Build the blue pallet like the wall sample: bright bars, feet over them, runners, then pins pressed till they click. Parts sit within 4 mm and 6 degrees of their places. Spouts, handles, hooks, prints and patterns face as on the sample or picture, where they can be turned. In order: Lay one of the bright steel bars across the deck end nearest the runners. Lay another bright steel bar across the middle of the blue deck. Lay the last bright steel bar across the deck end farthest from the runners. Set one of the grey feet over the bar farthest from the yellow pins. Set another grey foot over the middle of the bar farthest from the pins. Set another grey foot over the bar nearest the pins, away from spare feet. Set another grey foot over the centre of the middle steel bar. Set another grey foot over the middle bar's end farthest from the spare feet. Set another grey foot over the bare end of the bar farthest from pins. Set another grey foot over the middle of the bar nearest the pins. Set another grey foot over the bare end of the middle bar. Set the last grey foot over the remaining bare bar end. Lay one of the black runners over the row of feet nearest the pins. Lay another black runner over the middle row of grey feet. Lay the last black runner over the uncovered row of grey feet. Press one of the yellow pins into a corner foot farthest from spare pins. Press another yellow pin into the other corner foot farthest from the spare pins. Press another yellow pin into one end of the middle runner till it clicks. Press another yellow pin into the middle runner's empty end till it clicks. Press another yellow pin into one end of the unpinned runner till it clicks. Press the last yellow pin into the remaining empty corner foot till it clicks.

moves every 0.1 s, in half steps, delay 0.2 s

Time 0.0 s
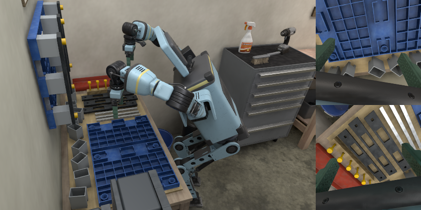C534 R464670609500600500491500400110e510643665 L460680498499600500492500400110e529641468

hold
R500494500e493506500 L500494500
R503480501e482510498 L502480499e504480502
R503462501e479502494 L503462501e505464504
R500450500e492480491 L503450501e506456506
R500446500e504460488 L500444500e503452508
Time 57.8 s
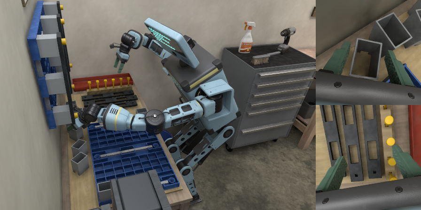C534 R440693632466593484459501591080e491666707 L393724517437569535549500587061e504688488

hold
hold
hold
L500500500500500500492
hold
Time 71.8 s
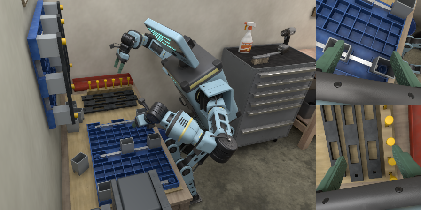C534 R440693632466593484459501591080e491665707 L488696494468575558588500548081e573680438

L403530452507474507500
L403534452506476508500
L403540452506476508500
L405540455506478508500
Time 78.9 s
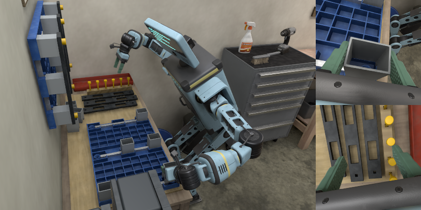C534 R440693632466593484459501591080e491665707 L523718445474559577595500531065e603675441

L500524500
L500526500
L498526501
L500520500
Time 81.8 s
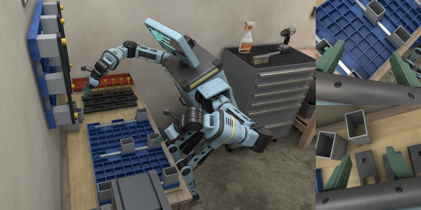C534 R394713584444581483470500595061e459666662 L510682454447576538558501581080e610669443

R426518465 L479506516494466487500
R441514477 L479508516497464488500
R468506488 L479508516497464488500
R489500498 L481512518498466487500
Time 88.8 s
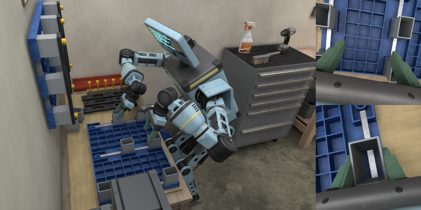C534 R449726547442579481468500595046e457668629 L496691467463593491476500597080e573679438

R500514500
hold
R500506500500500500500
hold
R500506500500500500515 L500500500500500500483
R500504500
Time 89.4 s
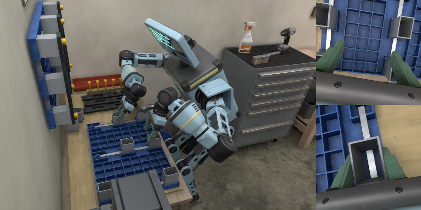C534 R449729547442579481468500595046e457670629 L496691467463593491476500597080e573679438

R497498499
L500500500
R500492500 L494502499
R501460502 L472512494499496503500
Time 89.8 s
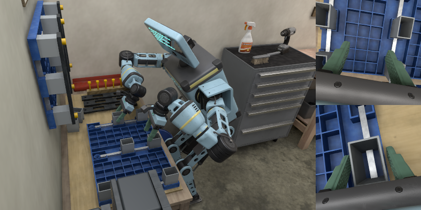C534 R448730547442579481468500595061e457671629 L496691467463593491476500597063e574679438

R501424504e504450509 L445522489499490506500
R499402510 L425530485499488506500
R498396516502500499500 L417534483498486508500
R497394524501500497500 L413536481497486509500
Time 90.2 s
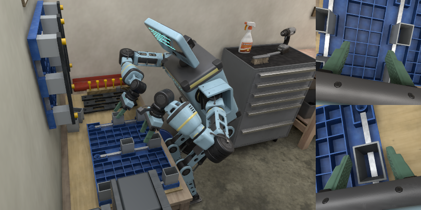C534 R449724547442579481468500595061e457665630 L492693466462592489474500597063e569681438

R497398531501498497500 L415534480496488508500
R495402542502498496500e512452547 L415534480497488507500
R495408554503498493500e515454555 L413536481497488507500
R492420568503498493500e515466569 L415536480497490507500
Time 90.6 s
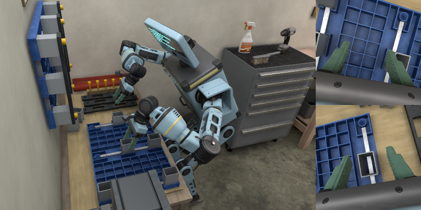C534 R448698552443580481468500595061e459654637 L471701461459590483463500593063e557686441

R491432580503498493500e516478578 L416536479497492507500
R492450592503498493500e517492587 L423532479497494507500
R490466600503496491500e520504595 L435526481498496504500
R489484606503496491500e523516600 L461514488
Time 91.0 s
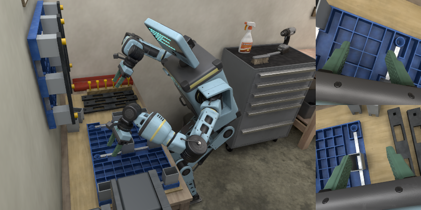C534 R446680566447583481466500594061e462646652 L453709457457588479456500590063e545690446

R490498608503498491500e527524595
R492510607505498489500e531532593
R491518605505496489500e537536591
R488528604504496492500e544538588
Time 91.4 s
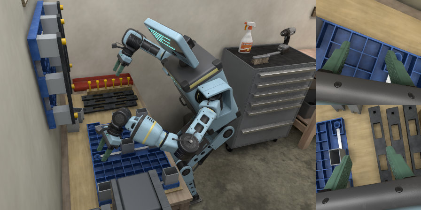C534 R444675586452586482464500593061e467649673 L444713454456587477455500589063e539691450

R490536603504498492500
R490542600503498491500
R491546598503498491500
R493550587504498492500
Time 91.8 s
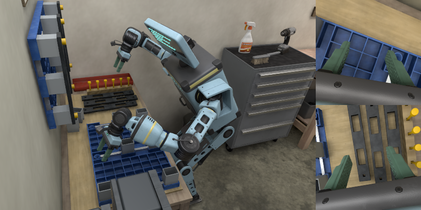C534 R442681612459590483462500592061e477658693 L444713454456587477455500589063e539691450

R495546568504498495500
R495528539502498496500
hold
hold
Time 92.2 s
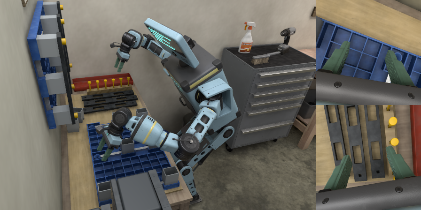C534 R441692631465592485460500592061e488667706 L444713454455587477455500589063e539691450

hold
R500500500
hold
B499500497
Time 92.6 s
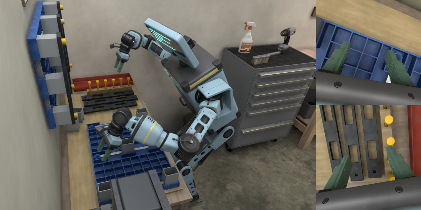C534 R440693632466593485459500591061e489668707 L444713454456587477455500589063e539691450

B497499487
B494498472
B491498458
B488497447
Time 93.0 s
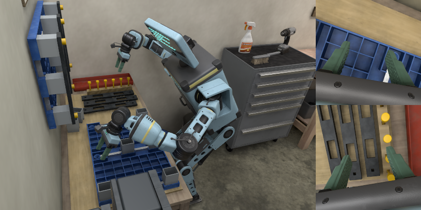C534 R441693634466593486461500592061e492668708 L442713456455587478456500590063e538691450

B486497438
B484496431
B483496428
B483496428
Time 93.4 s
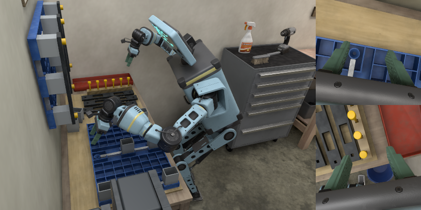C534 R457693661464593492478500598061e516668723 L426713486452587487473500596063e521691461

B485497432
B486497438
B488498446
B491498457
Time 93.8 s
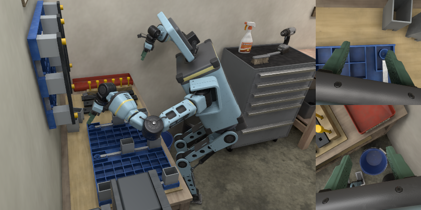C534 R480693686463593499497500600061e553668736 L416713520450587496492500600063e502691480

B494498471
B497499486
hold
R499500498
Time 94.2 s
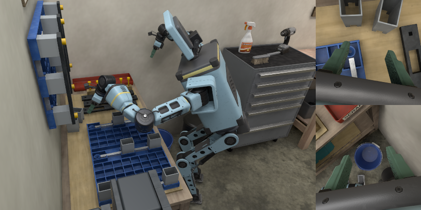C534 R498693701463593504511500599061e577668740 L412713545450587502505500600063e492691493

hold
hold
L495500503
L466502513
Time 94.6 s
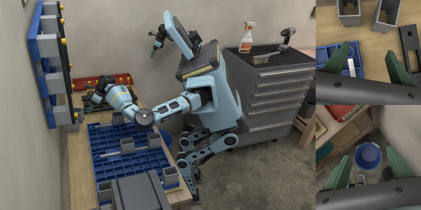C534 R498693701463593504511500599061e578668740 L412713545450587503506500600063e491691493

L433506526
L414510533
L411510536500502500500
L422514531
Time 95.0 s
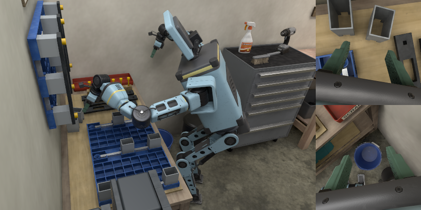C534 R498693701463593504511500599061e578668740 L404714548450587503506500600063e488690500

L441518523
L467512512499500503500
hold
hold
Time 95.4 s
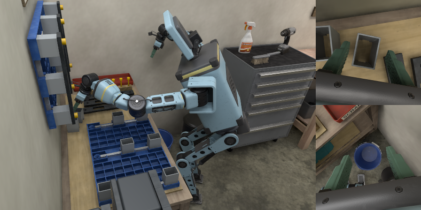C534 R498693701463593504511500599061e578668740 L388717555451587504507500600063e481687518

hold
L498518497
L497536495
L498546494
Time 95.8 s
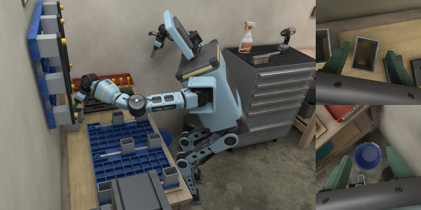C534 R498693701463593504511500599061e578668740 L386717555450587504507500600063e481686519

L499544498
L500534500
L501526502
hold
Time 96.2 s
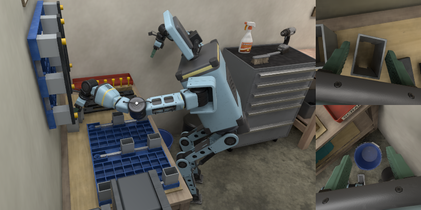C534 R498693701463593504511500599061e578668740 L386727554450587503507500600063e482690519

L500504500
hold
hold
L500500500500498500492
hold
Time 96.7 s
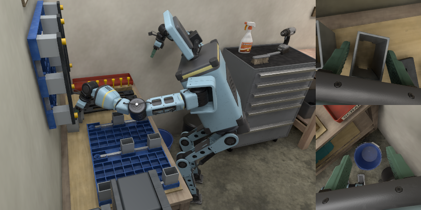C534 R498693701463593504511500599061e578668740 L386729554450587503507500600063e482692519

hold
L500500500500500500492
hold
L500500500500500500492
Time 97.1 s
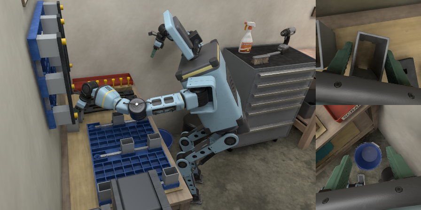C534 R498693701463593504511500599061e578668740 L386729554450587503506500600048e482692519

hold
L500500500500500500492
L504496499
L527478501500498500500
L554460502500496500500
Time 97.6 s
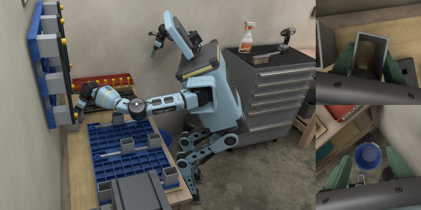C534 R498693701463593504511500599061e578668740 L386729554450587503506500600046e482692519

L572450488500494500500
L578450472500492500500
L576458452500490500500
L570468436502490499500
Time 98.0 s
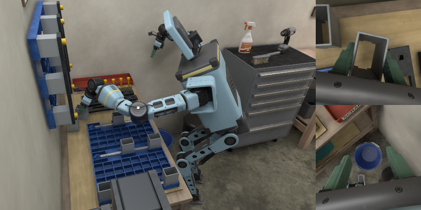C534 R498693701463593504511500599061e578668740 L396722554449586501503500600046e485692509

L563476422501490497500
L558484413499490498500
L550490409499490498500
L545496405502490499500
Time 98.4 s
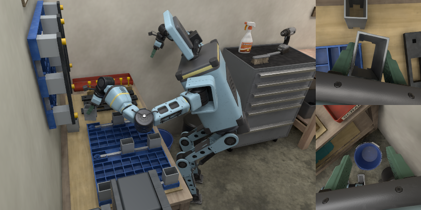C534 R498693701463593504511500599061e578668740 L411714541449586498496500600046e493692492

L539500404502490499500
L536502403500490500500
L534506403499490498500
L528508402499490498500
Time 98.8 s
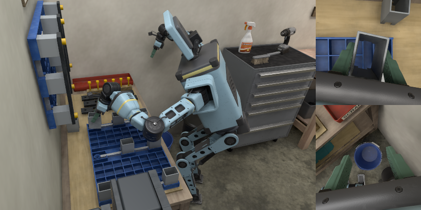C534 R498693701463593504511500599061e578668740 L421713520450586495488499599046e505691476

L525512401500490500500
L524514400500490500500
L523514405500488500500
L521516409500488500500
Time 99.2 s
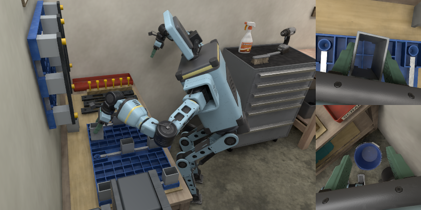C534 R498693701463593504511500599061e578668740 L428715499451587491481500598046e518687464

L515518425500488500500
L511518445500488500500
L506512469
hold
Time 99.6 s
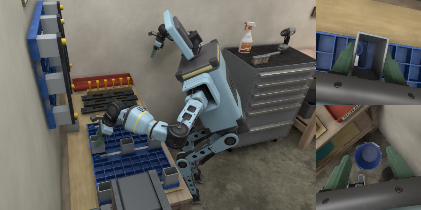C534 R498693701463593504511500599061e578668740 L432719480452587487472499596046e530682458

hold
hold
hold
L501502502500498500500
L502508503
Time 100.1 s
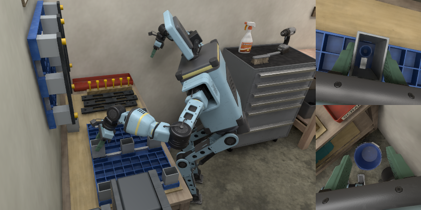C534 R498693701463593504511500599061e578668740 L433720476452586485469500595046e531682457

L502516503
L501522502
L500524500
L500524500
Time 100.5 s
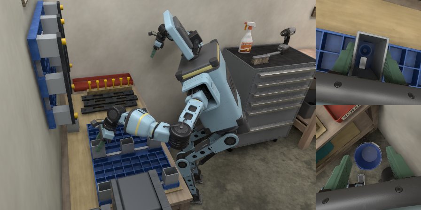C534 R498693701463593504511500599061e578668740 L433722476452586485469500595046e531682457

L500524500
L500522500
L500512500
hold
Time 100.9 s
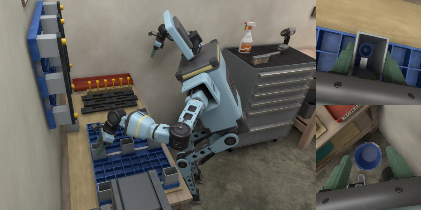C534 R498693701463593504511500599061e578668740 L433728476452587485469500595046e532683457

hold
L500504500500500500516
L500502500
hold
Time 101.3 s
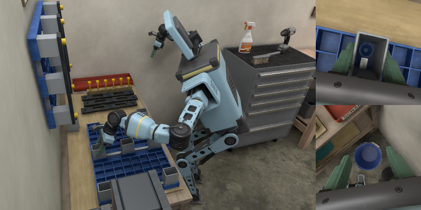C534 R498693701463593504511500599061e578668740 L433728476452586484469500595047e532683457

L500492500
L499462503
L499428506
L497406514
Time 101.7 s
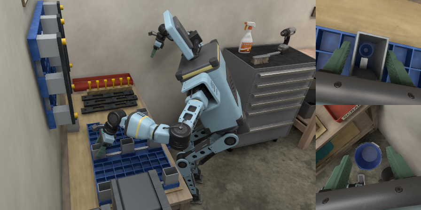C534 R498693701463593504511500599061e578668740 L434727476452587484469500595062e532683457

L493402526499502503500e473494511
L487406542e462498518
L483416557499502503500e442502529
L475442574498502504500
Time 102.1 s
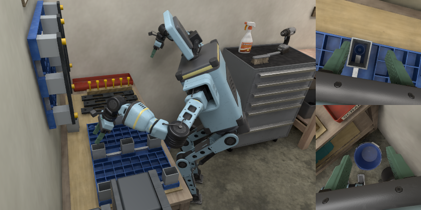C534 R498693701463593504511500599061e578668740 L432707480451586485469500595062e528681458

L468464589498504504500
L461486596499504506500
L457510594497504507500
L453524592497504507500
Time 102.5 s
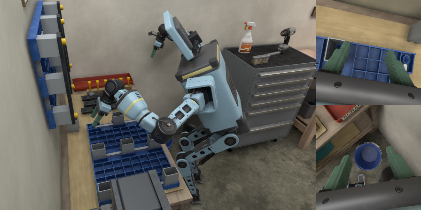C534 R498692701463593504511500599061e578668740 L427696498448584485472500596062e515683466

L451534588499504506500
L446540582499504506500
L440546576499504506500
L434548566499504506500
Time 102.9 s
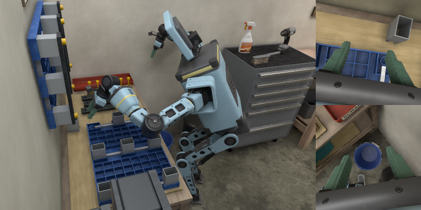C534 R498693701463593504511500599061e578668740 L417700515445582485474500597062e502687478

L429550555499504506500
L420546539
L415538523501502504500
L421528507
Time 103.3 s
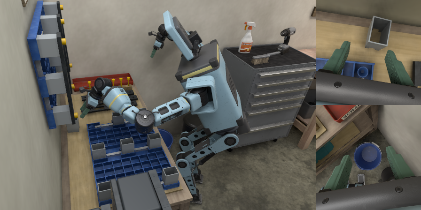C534 R498693701463593504511500599061e578668740 L401712531441580486477500597062e492692492

L436516495
L464504490
L488500493
hold
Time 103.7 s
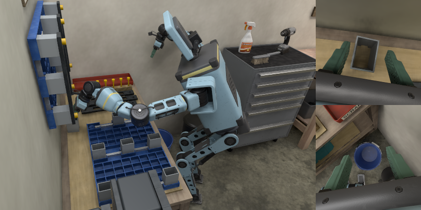C534 R498693701463593504511500599061e578668740 L386717533440579486478500597062e486692505

hold
hold
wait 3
L499500498
hold
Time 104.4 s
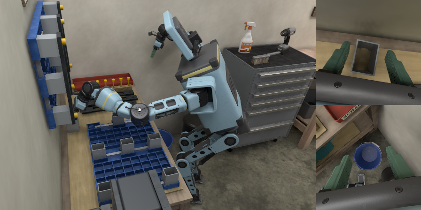C534 R498693701463593504511500599061e578668740 L385717532440579486478500597062e485691506

L500500500
hold
L500514500
L500540500500502500500
L500556500
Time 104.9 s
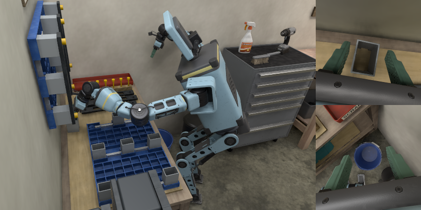C534 R498693701463593504511500599061e578668740 L385717532440579486478500597062e485691506

L499550498
L500534500
hold
hold
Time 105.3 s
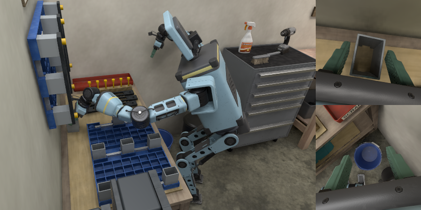C534 R498693701463593504511500599061e578668740 L385727532440579487478500598062e486696506

hold
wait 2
L500500500500500500492
hold
hold
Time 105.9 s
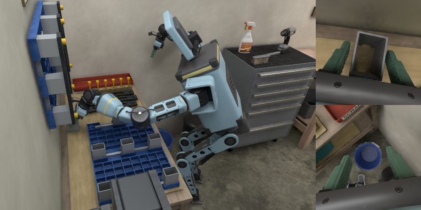C534 R498693701463593504511500599061e578668740 L385728532440579487479500598062e487697506

L500500500499500498492
hold
L500500500500500500492
hold
